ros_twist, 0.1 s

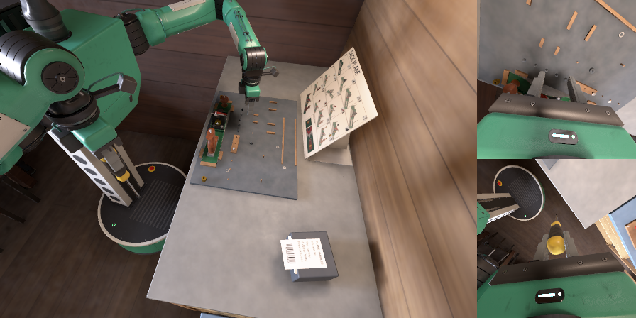R 376 -255 335, 0 1 -100, 94 -35 -1, 28. L 539 260 110, 0 1 -100, 45 -89 -1, 48. Base. Camera 693 -435 716, -15 57 -81, 95 31 4

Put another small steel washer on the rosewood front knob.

right_twist: {linear: {x: 0.000, y: 0.000, z: 0.000}, angular: {x: 0.00, y: 0.00, z: 0.00}}
right_gripper: {position: 0.000}
left_twist: {linear: {x: 0.252, y: -0.135, z: 0.002}, angular: {x: 0.00, y: -0.01, z: -0.42}}
left_gripper: {position: 0.048}
cmd_vel: {linear: {x: 0.000, y: 0.000}, angular: {z: 0.00}}
